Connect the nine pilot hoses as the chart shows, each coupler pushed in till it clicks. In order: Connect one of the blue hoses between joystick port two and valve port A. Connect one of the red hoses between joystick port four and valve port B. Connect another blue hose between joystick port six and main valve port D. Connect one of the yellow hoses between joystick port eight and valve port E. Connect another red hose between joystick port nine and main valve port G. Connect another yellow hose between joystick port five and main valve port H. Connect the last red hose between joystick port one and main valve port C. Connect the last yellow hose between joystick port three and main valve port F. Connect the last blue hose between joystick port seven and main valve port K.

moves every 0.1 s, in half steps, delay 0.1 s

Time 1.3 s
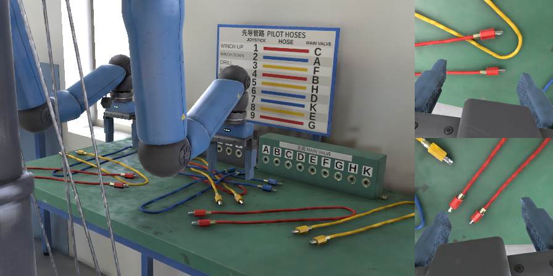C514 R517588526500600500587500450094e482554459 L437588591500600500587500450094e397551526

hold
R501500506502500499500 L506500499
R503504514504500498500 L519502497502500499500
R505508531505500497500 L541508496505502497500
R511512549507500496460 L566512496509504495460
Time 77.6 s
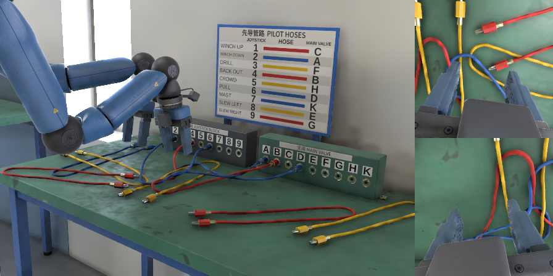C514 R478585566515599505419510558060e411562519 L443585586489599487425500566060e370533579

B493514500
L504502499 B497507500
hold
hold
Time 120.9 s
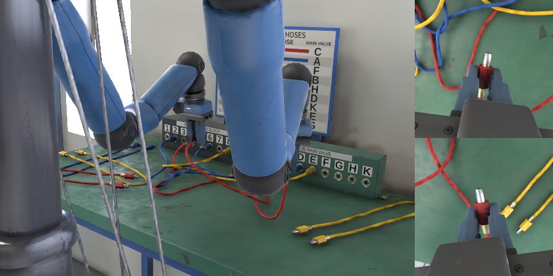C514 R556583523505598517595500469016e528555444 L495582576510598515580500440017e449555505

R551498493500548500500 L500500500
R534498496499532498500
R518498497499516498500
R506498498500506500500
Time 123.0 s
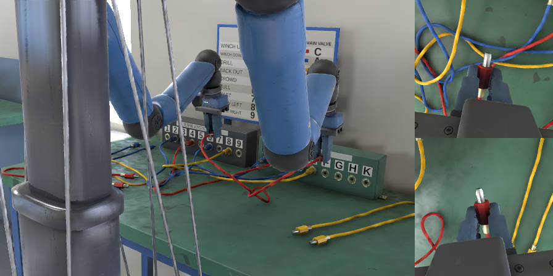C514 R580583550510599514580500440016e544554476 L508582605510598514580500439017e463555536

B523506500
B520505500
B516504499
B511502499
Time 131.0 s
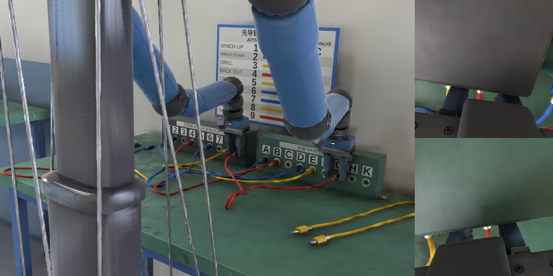C514 R597603576510599514579500439034e555545496 L526603631511598514579500439034e475547556

R491424481500504500500 L493424480501504502500
R494424475500512500500 L496422474501512502500
R503440463498526501500 L507436458500524500500
R512460452498540501506 L518458443498538501506
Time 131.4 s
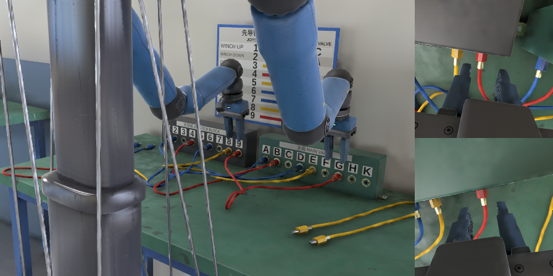C514 R595587571511598514575501434034e554547493 L525586626512598515575501434034e474549553

R519482441500554500500 L530480429500554500500
R525494435500564500500 L540494416500566500500
R527500431498568501500 L541500411500570500500
R527502431498568501500 L541500411499570498500
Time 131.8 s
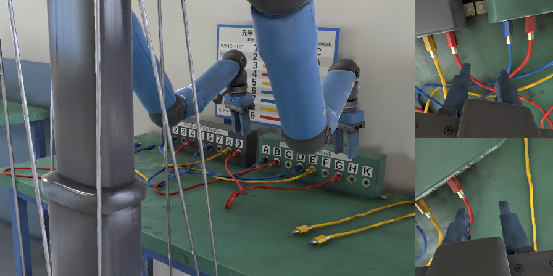C514 R600583558515599508540501408040e554552487 L532582609517598509540501408040e475553545

R527502431500568500500 L540500409499568498500
R525502432500568500500 L541500411499568498500
R526502434503566498500 L538500410499570498500
R526502434508566494500 L538500410499570498500
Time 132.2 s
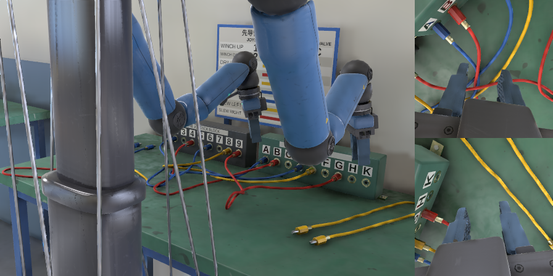C514 R606583543517599500489502401040e554555480 L541583589520598498488501401040e476555538

R526502434511566492500 L538500410500570497500
R526502434512566493500 L540500412504568495500
R526502434514564495500 L540500412504568492500
R526502434514564495500 L540500412504568492500
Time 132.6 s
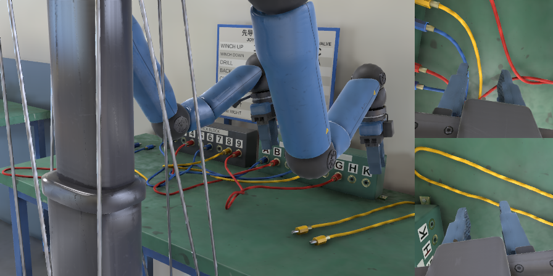C514 R612584528521598499442512419040e553560471 L550583569519598490439504421040e479557532

R525502435512566496500 L540500412504566492500
R525502435513566498500 L538500413504566492500
R525502435513566498500 L538500413506568491500
R525502435513566498500 L538498413507568492500
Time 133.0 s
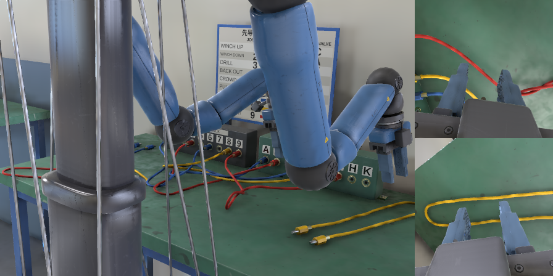C514 R617585513523597498411520459040e552562463 L559583550518597484408510462040e483557526

R525502435514566499500 L538498413506566495500
R525502435516564498500 L536500414506566495500
R525502435514566499500 L536504414506568498500
R525502435516566501500 L535508415506570501500
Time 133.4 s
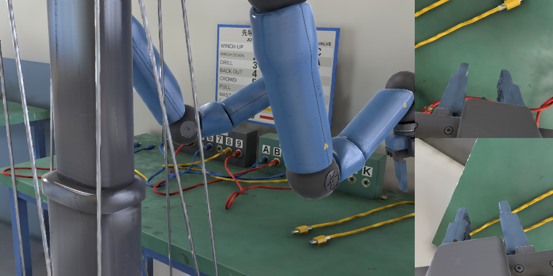C514 R623585499522597498403522510040e552564457 L567583530512597481402515514040e490554519

R525502435517566503500 L533518416504570509500
R525502435517566503500 L530532419503570518500
R522502439514562502500 L527542426501566522500
R520502446512558503500 L523548434501560522500
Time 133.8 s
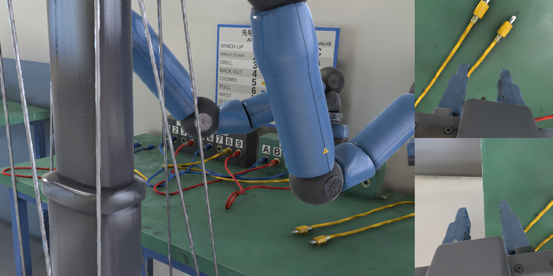C514 R628586484520598500421516559040e553564452 L574589512492598482423505563040e503545513

R517502455511548502500 L517542445501548514500
R512500466508536501500 L514534458499536506500
R506498481506522501500 L510522476500520500500
R501498492503510500500 L504508492499508498500
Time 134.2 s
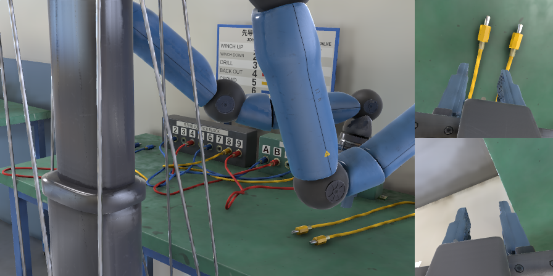C514 R632586475518598502444509582040e554564450 L578597501477597488448499585040e512536507

hold
L500500500
hold
hold
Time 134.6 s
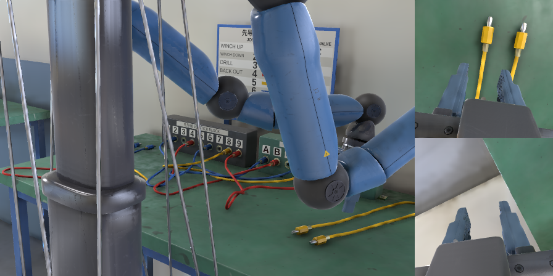C514 R632586475518598502446508584040e554564450 L578598500478597488449499586040e512536507

L495504496500500500494
L488510494
L479518491
L471528487500498500500
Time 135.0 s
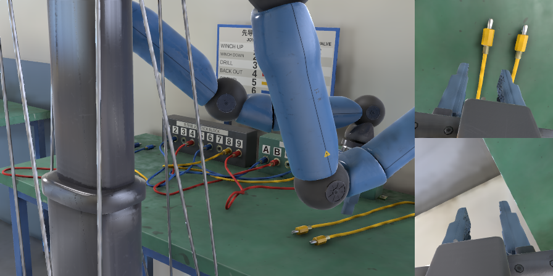C514 R632586475518598502446508584040e554564450 L577600499478597488449499586034e509539506

L467534482
L466538480500498500500
L471540484500498500500
L480540490
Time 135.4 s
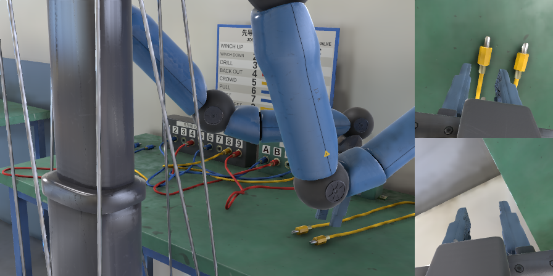C514 R632586475518598502446508584040e554564450 L570606496478597487448499586034e504544505

L489536495
L497532500
L500524500
L500514500
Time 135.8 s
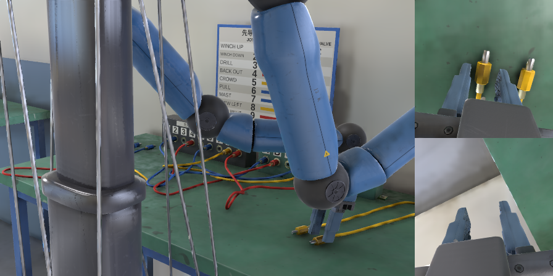C514 R632586475518598502446508584040e554564450 L568616495478597487448499585034e502546505

L500506500
hold
L500500500500500500466
hold
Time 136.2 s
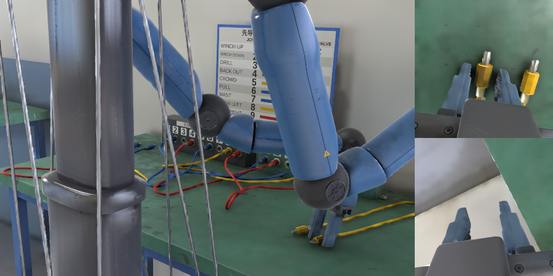C514 R632586475518598502446508584040e554564450 L568617495478597487448499585034e502546505

L500502500
hold
hold
hold
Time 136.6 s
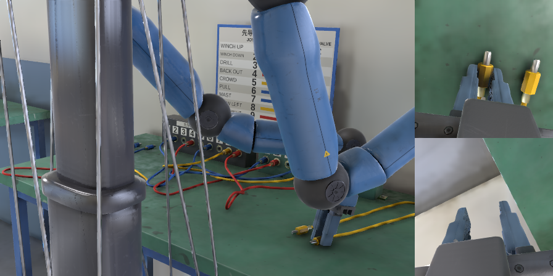C514 R632586474518598502446508584040e554564450 L568617494478597487448499585017e502546504

hold
hold
L498490501
L498474501
R497500500 L500448500
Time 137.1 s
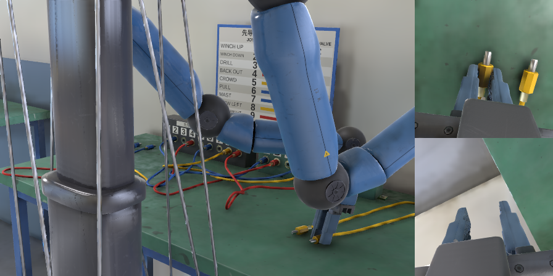C514 R632586475518598502446508584040e554564450 L568614495478597487448499585017e502546505

R496498498500502500520 L500426500500498497500
R493498498 L502408499498498487500
R493498498 L506400498497496475500
R494500499500500497500 L507408500498494470500
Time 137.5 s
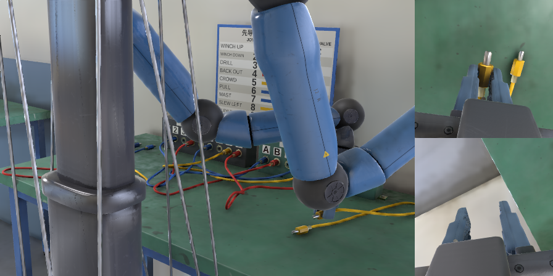C514 R631586474518598502447508584040e553565450 L569595495489598486446506584017e496550505

R494500499 L506424498496496468500
L506450498498498477500
L504474499499498488500
hold
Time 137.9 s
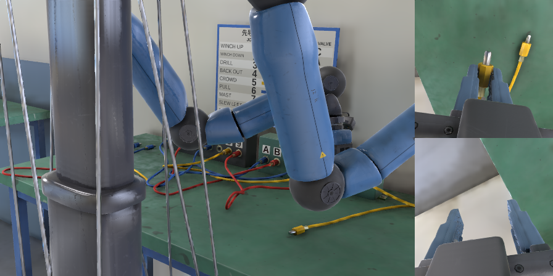C514 R630586474519598502447509584060e552565449 L570583494506599484446516583017e492554505

L502498499499500498500
hold
hold
hold
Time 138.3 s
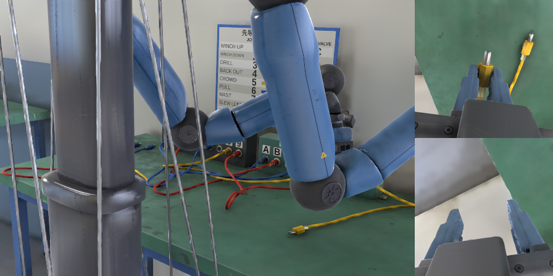C514 R630586474519598502447509584060e552565449 L570583494507598484446517583017e491554505

B500506500
B500517500
B499529499
B499539499
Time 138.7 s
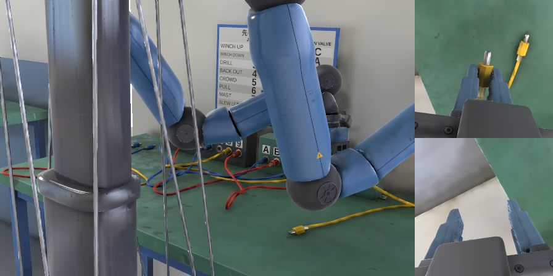C514 R626587477519598502447508584060e546565453 L566583497506599484446517583017e486554509

B500548500
B500555500
B500559499
B500561499
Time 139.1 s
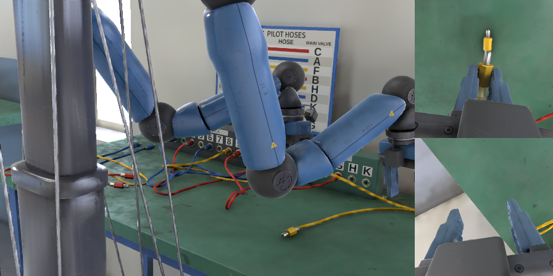C514 R606586492519598502447509584060e528565467 L546583512507598484447517583017e467554523

B500560499
B500557499
B500552499
B500544499
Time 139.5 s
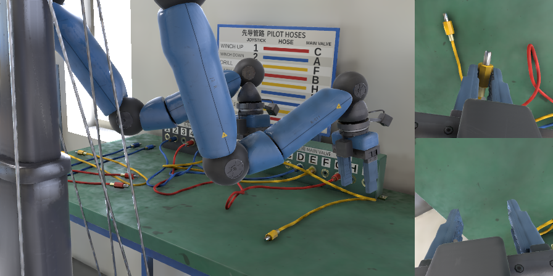C514 R585586507519598502447509585060e507565483 L525583528507598484447518583017e447554539

B500536500
R505502496501500502500 L505502496 B500525500
B500513500
hold
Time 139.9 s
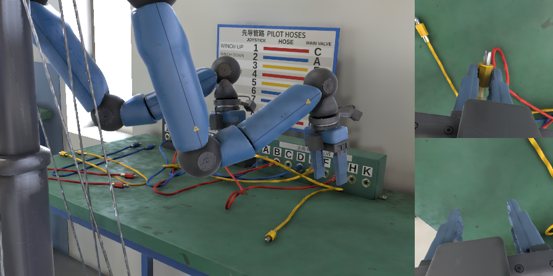C514 R575585515519598502448509585060e498565490 L515583536507598483447518583017e438554546

hold
hold
hold
hold
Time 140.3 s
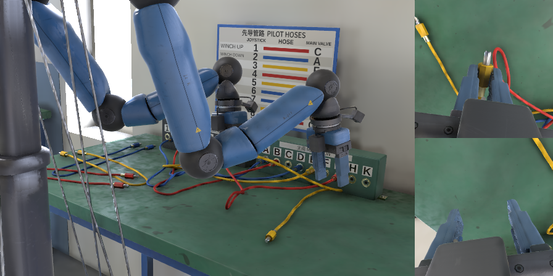C514 R577586514519598502447508585060e498565490 L517583534506598484447517583017e438554546

hold
hold
hold
hold
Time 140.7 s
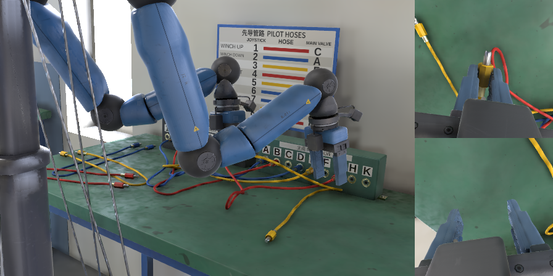C514 R576586515519598502447508585060e498565490 L516583535507598484447517583017e438554546

hold
hold
hold
R487494499500496497500 L498498504
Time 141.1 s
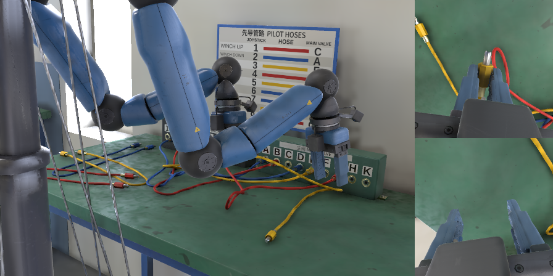C514 R576586514519598502447508585060e498565490 L516583535507598484447517583017e438554546

R475492496501490494500 L500498507502500499500
R453490490500482493500 L502500513506500498500
R431490487498474491500 L501500519509498498500
R411492484494468492500 L501498524510498497500
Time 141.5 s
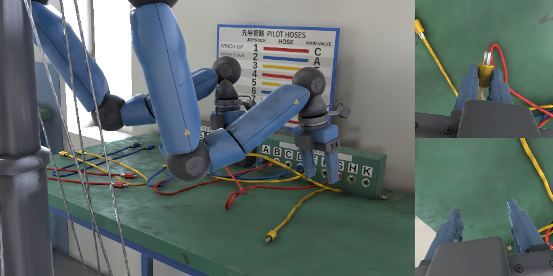C514 R567584512524597505437512577060e487567486 L517583538507599487447515583017e438554547

R399496480491464494500 L500498530510500497500
R399502480486464498500 L500500530512500499500
R409508480483466500500 L502500526512498499500
R431512484484474502500 L503498520509498498500
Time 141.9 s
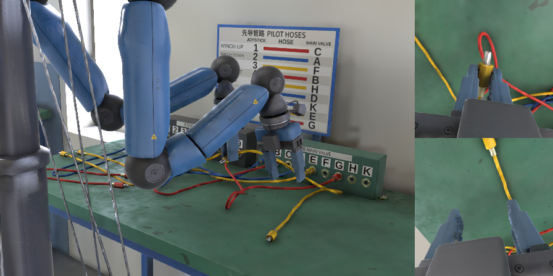C514 R545584508526597502420521556060e467568479 L517583544509600496446508584017e438554547

R452512488490482503500 L503500515506500501500
R476506495495490504500
R493502500
hold
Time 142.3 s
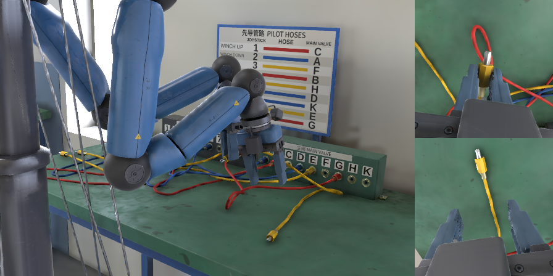C514 R538586507524597499415522547060e462568475 L517583546508600498446506584017e438554547

R500500500 L498498501
hold
hold
R498500501 L500500500
hold
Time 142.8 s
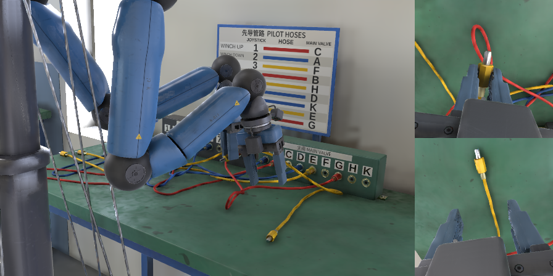C514 R538586507524597499415522547060e462568475 L517583546508600498446506584017e438554547

hold
hold
R502508499498500501474
R502516496496500505500
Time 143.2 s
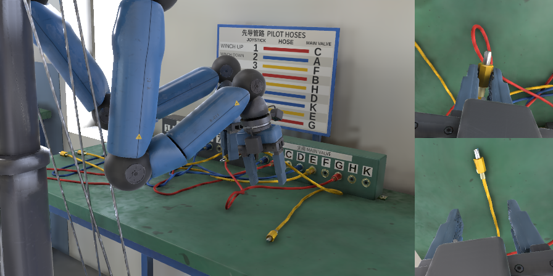C514 R538587507524597499415522547060e462568475 L517583546508600498446506584017e438554547

R504528489496500511500
R507542485495500514500
R510554483493498518500
R510558480490498520500
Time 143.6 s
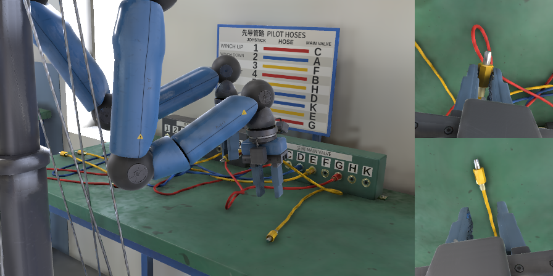C514 R540596504513599494412514546034e464568477 L517583546508600498446506584017e438554547

R509560478490498520500
R509558481490496520500 L498500501
R505552486491498519500
R501546492492500516500
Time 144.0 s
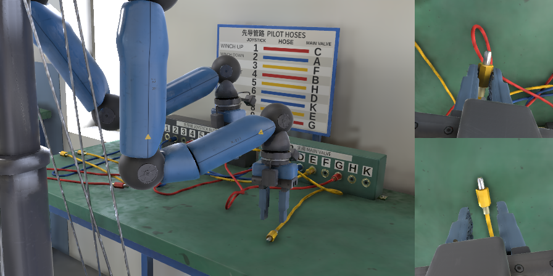C514 R542609500498599487410504544034e470568480 L517583546508600498446506584017e438554547

R498540494496500511500
R500532497498500504500
R500522500498500501500
R498514501
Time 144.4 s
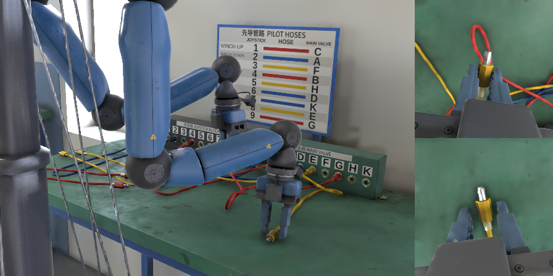C514 R542616499493598484410500544034e472568481 L517583546508600498446506584017e438554547

hold
hold
R499502498500500500466
hold
hold
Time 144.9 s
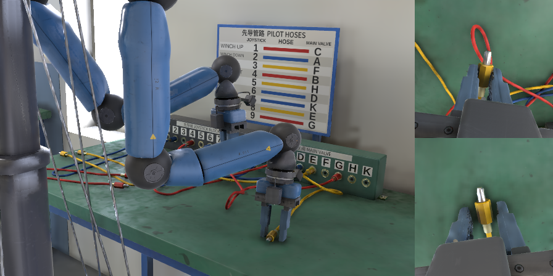C514 R542617499493599484410500544032e471568481 L517583546508600498446506584017e438554547

hold
hold
hold
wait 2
R502492499 L500492497499498496500
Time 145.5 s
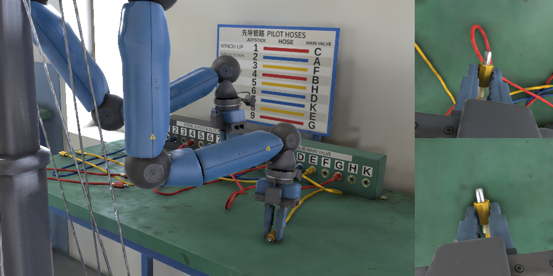C514 R541617499493599484410500544017e471568481 L517583546508600498446506584017e438554547

R505478496499498498500 L499482496498494491500
R512450493500492490500 L495468494495490486500
R521424487503488480500 L492454489491488482500
R527404480500484470500 L489444486488484477500
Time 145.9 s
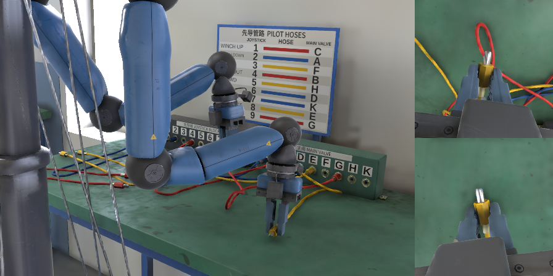C514 R544609498499599485408505540017e470568480 L517578545516599496442513581017e435556548

R535390477495480464500 L488436484482480476500
R538384474490478463500 L489434481478480477500
R540382473484478465500 L490434480475480479500
R541380472475478466500 L489434481469480485500
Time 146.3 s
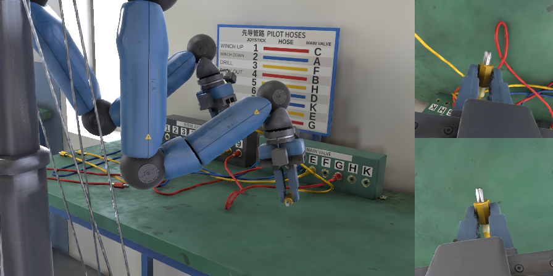C514 R551585493527595482408531525017e470568480 L514564541535593486436535568017e430559548

R542380469468478467500 L490432483464480489500
R539380469459482471500 L489432481460480490500
R537382470452484476500 L484434482456480495500
R533394478449484485500 L481442491454478502500
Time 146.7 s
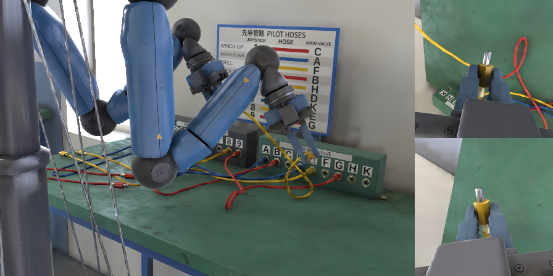C514 R560558486551578465416554499017e479568484 L511549537547582467430557544017e429559552

R530414490452482496500 L481452504454474509500
R527444510464474505500 L478470524456464515500
R526468525474468512500 L475484543461456518500
R523484535481462514500 L473492555467452519500
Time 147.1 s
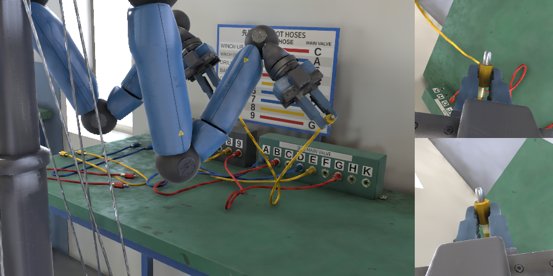C514 R566542485560565453420550468017e489567490 L507540540551572453420560505017e426560557

R520494540486458515500 L471498559471450519500
R519496543487456517500 L471500561476448518500
R520496545487454517500 L470500564477446517500
R520498545488454514500 L471500566478444514500
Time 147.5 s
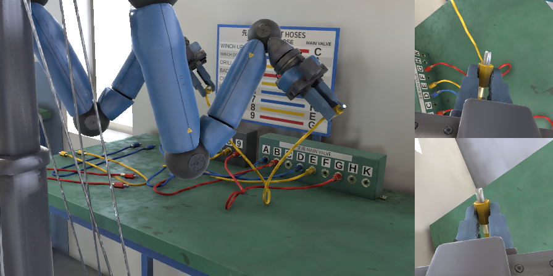C514 R571541495565567465430535438017e493566492 L500540553559570459419545462017e420562560

R521498542488454511500 L471500566479444513500
R520498545488452511500 L473500567483444510500
R519500546488450511500 L472504570484442512500
R520512550489450513500 L474516576487442512500
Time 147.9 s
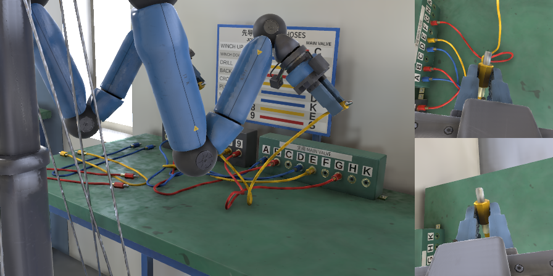C514 R576540505568571483455522414017e497565494 L494540568567570476441530425017e414564561

R522526556490450517500 L477530584489440516500
R523544565491448522500 L480544594491440522500
R525558571490446527500 L483558602492440526500
R525566574487446529500 L484566606489438528500
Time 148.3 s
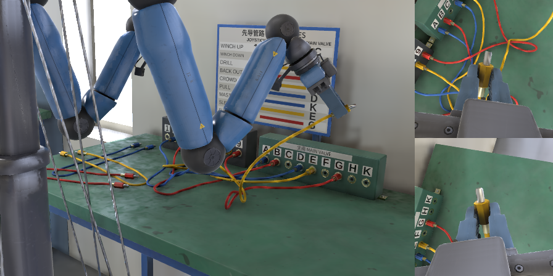C514 R581548518560580503490511401017e502563495 L489548588562578499478516404017e411564562

R525568574486446528500 L485568608486438528500
R523568572484444529500 L482568607483438527500
R522568571483442530500 L481568606483436527500
R521568569483442527500 L482568603482436526500
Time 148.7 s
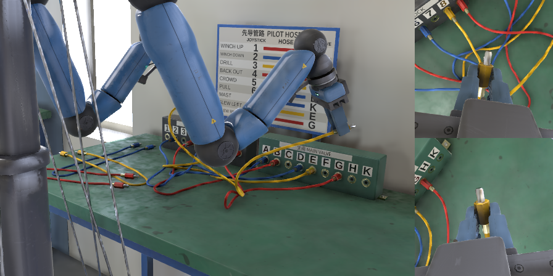C514 R586563534536592513531501405017e511559500 L486563611541590514524504403017e415562568

R523568568485442526500 L485568601482436523500
R524566567489444518500 L488566598488438514500
R526566565493450508500 L493566592495444506500
R526568555495462504500 L501568576500456503500
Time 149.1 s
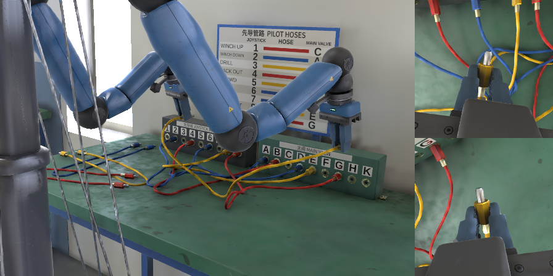C514 R592578549514598514568500427017e520552507 L482578634520596517566500425017e419558576

R524570547498474501500 L510568560500472500500
R524572539499488498500 L517570547502486499500
R525572534 L525570537502496499500
R524566529 L526566528
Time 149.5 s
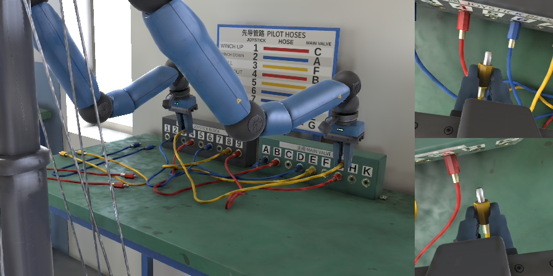C514 R597594560510599514579500439017e524548512 L485594647515597521580500439017e421556580

R521556525502500499500 L522556523
R515540517 L516540515
R507524510 L512524509
R502508503
